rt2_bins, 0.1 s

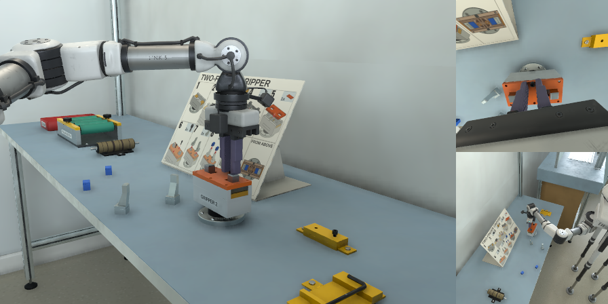R 751 97 903, 0 0 -100, 15 -99 0, 16. Base. Camera 263 -594 1141, 55 80 -24, 82 -57 0

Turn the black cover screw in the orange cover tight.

0 128 128 128 128 128 129 254 128 128 128
